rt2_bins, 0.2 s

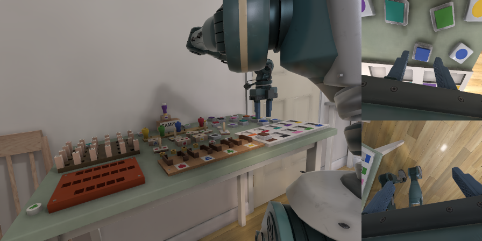R 384 -271 235, 0 0 -100, 0 -100 0, 110. L 469 147 47, 0 0 -100, 62 -79 0, 48. Base. Camera -361 210 211, 91 37 -20, 36 -93 -10

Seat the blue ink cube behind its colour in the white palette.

0 128 128 128 128 128 128 0 128 127 128 128 128 128 144 128 128 128
